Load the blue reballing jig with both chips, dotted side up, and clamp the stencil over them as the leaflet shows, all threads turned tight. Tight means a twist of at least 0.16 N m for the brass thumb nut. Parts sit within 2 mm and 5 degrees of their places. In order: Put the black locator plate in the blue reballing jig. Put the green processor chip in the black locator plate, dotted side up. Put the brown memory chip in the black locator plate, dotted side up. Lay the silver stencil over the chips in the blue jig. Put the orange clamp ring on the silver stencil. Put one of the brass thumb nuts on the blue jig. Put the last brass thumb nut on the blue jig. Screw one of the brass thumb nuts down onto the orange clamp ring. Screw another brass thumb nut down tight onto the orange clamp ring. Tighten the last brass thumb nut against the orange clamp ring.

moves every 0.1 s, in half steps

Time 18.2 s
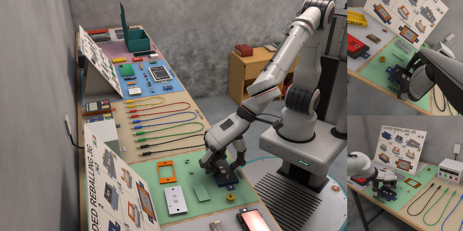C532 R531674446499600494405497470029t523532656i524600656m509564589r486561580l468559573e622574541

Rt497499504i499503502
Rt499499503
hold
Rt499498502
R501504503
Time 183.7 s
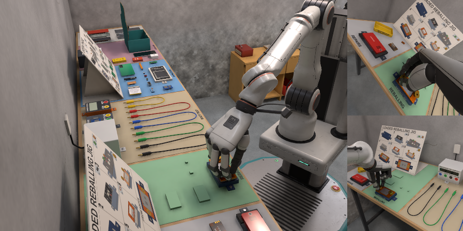C532 R535665437499600499423498436013t522551676i534582678m508587678r486557588l470557579e621574540

Rr500501496l500501497
Rr500501496l500501497
hold
R499500502500502500500r500501496l500501497
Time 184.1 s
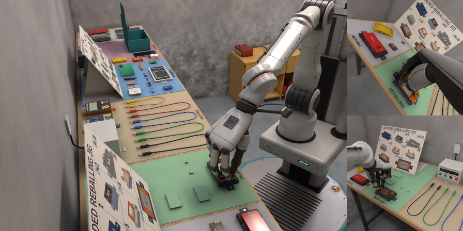C532 R535665437499600499423498436013t522551676i534582678m508587678r486558584l470559575e621574540

R499502502500514500500
R499504502500526500500t501523492i498489496m500487494r499501497l500501497
R499502502500532500500t502526491i498488496m500485494r499502498
R499502502500534500500t503529489i497487495m500484493l500500499
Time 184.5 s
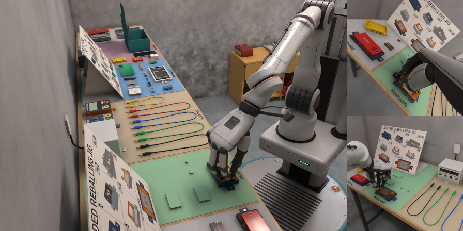C532 R535666437499600498414498449012t521551676i534581678m509586678r486559580l469560572e621574539

R499502502502536501500r500502499
R499502502502536501500
R499502502502534501500t506528490
R498502504502534501500
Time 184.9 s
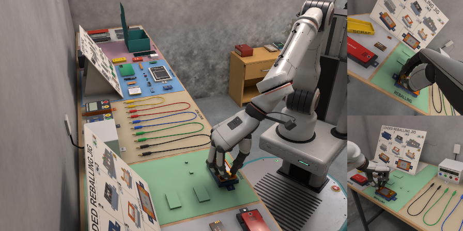C532 R535665437499600498404498473011t517551676i534580677m510588679r486561579l469560572e619574536

R497502505502534501500t510528489i498490496m498482492
R497502505500536500500
R497502505501536498500t512529490
R498508504503534499500t507525491i498494498m499485494
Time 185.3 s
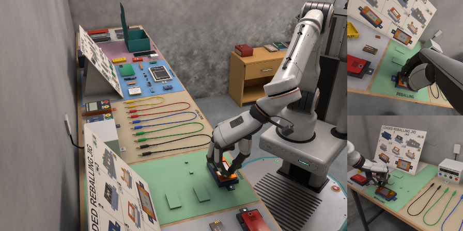C532 R534664437498600498400498498000t519559673i533575675m508584678r486561579l469560572e617575531

R501512503503522499500
Rt506519492m500486494
hold
hold
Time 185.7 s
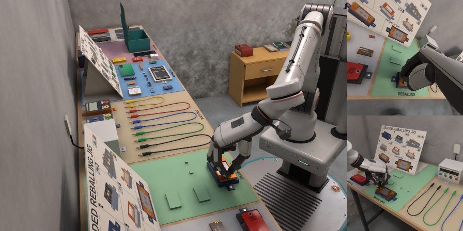C532 R534664436498600499400498507000t517560673i533575675m509585678r486561579l469560572e616576529

R500512504503516499500
R500512504501530498500
R500512504501536498500
R502512505501538498500
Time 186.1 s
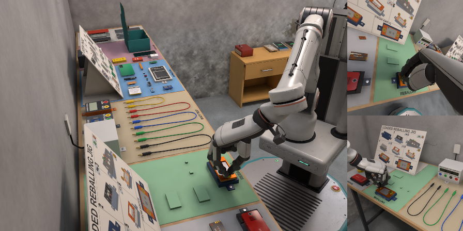C532 R534664436497600499404498527000t515560673i533574675m510585678r486561579l469560572e614577524

R502510505502538496500
R502510505502536496500
R503510506502538496500
R503510506501538498500
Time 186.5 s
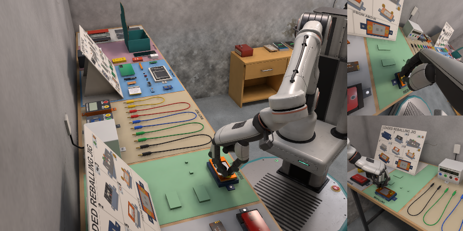C532 R534664436498600500415498552000t514561673i533573675m510585678r486561579l469560572e611580516

R503510506501538498500
R503510506502538496500
R504510505502538496500
R504510505501534498500
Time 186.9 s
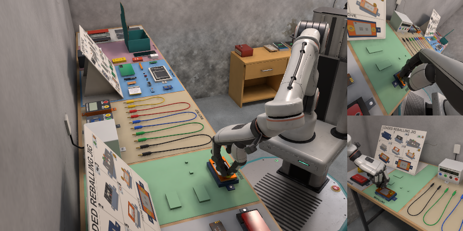C532 R533664436498600500431498572000t512561672i532572674m510586678r486561579l469560572e607584508

R506510506499524497500
Rt511515495i499499500m498487495
Rt511510497i499502500m499489496r500500501l501499501
Rt510505499i500504501m499491497r500499502l501499502
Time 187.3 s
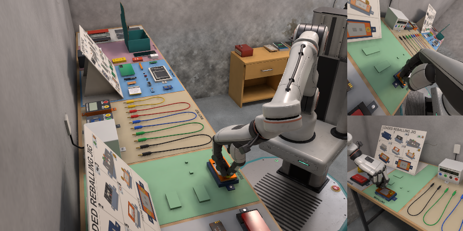C532 R533664436498600500435499576000t513561673i532572674m509586678r486561580l469559572e605586506

Rt510503500i500506502m500493498r500499502
R506506506t509498501i501508502m499495498r500499502l501499502
R506504506t507489503i501512503m500500499r500499505l502496505
R505502507501502498500t504484503i501514503m500503500r500498511l501498506
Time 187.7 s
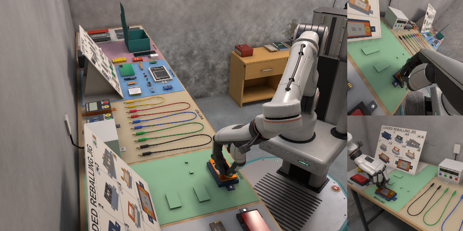C532 R534664436498600500436499577004t520559673i533582677m509586677r486559585l470556577e605586505

R504500505t503482504i501511502m500504501l500499505
R502500501t501484503r500499507l500500503
Rt500495501i500502500m500501500l500500502
Rt500501500l500500502
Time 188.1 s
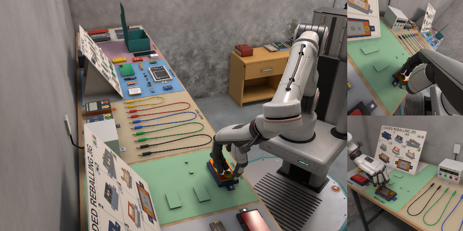C532 R534664436499600501436499577027t521541677i534589678m509589678r486557594l469556581e605586505

Rl500500503
R501500503500498500500
R502502505500486500500l501500502
R502502505500472500500
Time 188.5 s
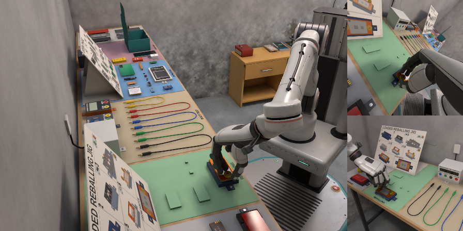C532 R534665437499600501431499572024t522544677i534589678m509589678r486557594l470556584e606585507

R502500505500466500500
R503500504500466500500
R501498503499466502500
R501498503497468501500
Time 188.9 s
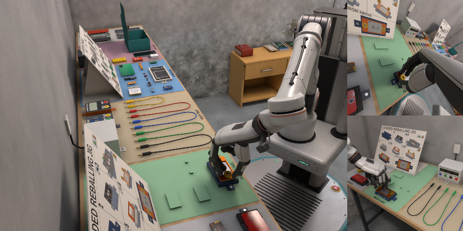C532 R534665437499600501414498551024t522544677i534589678m509589678r486557594l470556584e610581514

R501500503497480501500
R501502503
R501502503
hold
hold
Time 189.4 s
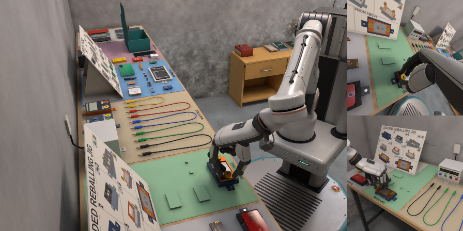C532 R534666437498600500411499547024t522544677i534589678m509589678r486557594l470556584e611580517

Rt500503500i500498500m500498500
Rt500506500i500496500m500495500
Ri500496500
Rt500505500i500496500m500495500
Rt500500499i500495500m499500500
Rt500507498i499498499m500497499r500500499
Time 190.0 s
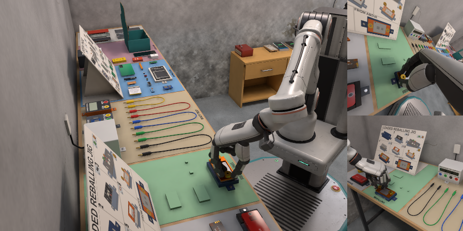C532 R534666437498600500412498547017t522547677i534584678m509586678r486557594l470556584e611580517

Rt501519494i498493497m499492496r500500496l500500497
Rt502523493i498492497m500490496l501500496
Ri499491497r500500496
Rr500500496l501501496
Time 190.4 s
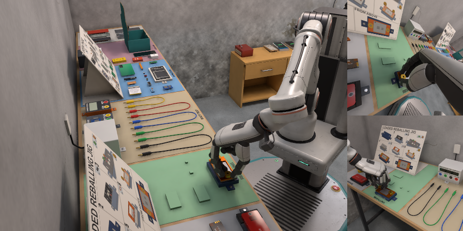C532 R534666437498600500412499547014t522550677i534584678m509585678r486557589l470556581e611580517

Rm499490496r499500496
Rt502521493i498491497r499500496l501501497
Rt502522493i498490497r500501496l500501497
Rt502523492r500501496l500501497
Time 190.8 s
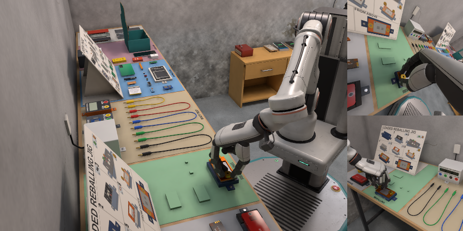C532 R534666437498600500412499547013t522550677i534584678m508584678r486557584l470557576e611580517

Rm500490495r500501496l500501497
R499498502500504500500t503526491i497488496m500488495l500501497
R499498502500516500500t503529489i497487495m500487494r499502498
R499500502500528500500r499502498l500501498
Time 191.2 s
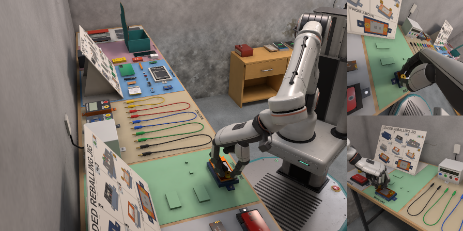C532 R534666437498600500415499553013t521550676i533584678m509584678r486559581l469559573e611580515

R499500502500536500500l500501499
R499500502501538498500r500502499
R499498502501538498500
R499498502500538500500
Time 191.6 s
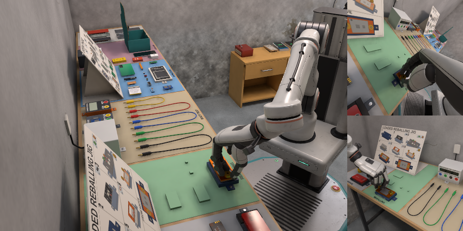C532 R534666437499600500434499575012t516551676i534583677m509585678r486561580l469560572e606585508

R498500504500538500500t510528490
R500498504501534498500
R500500504501522498500t512528490m499485493
hold
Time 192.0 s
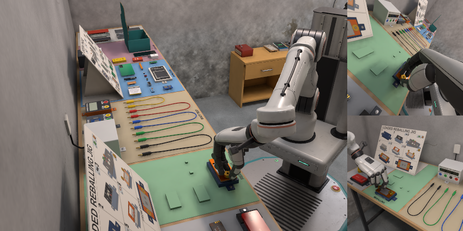C532 R534666437499600501450499586012t517550676i534582677m509585678r486561580l469560572e603589502

R503500504
hold
hold
R501498503500500500500t511529489m499484492
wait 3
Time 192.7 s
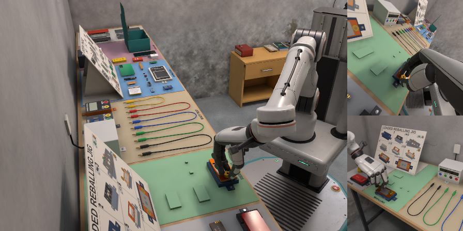C532 R534665436499600500449499586012t520551676i534582677m509586678r486561580l469560572e603589501

R501498503500500500500
hold
Rt509526490
Rt500517493i499494498m499488495
hold
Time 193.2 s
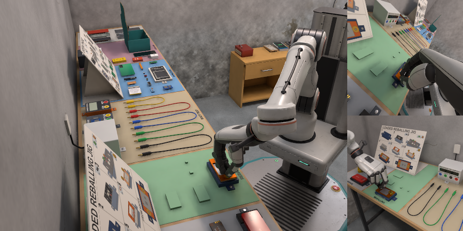C532 R534664436499600500450499586000t523559674i533578675m508584677r486561580l469560572e603589502

Rt500515494i499495498m500489495r500500501l501499501
Rt500503498i500502500m500495497r500497504l501498505
Rt498489502i501509502m500503500r500499507l501497509
Rt498484503i501511502m500505500r500498508l501497510
Rt498482504i501512503m501506501
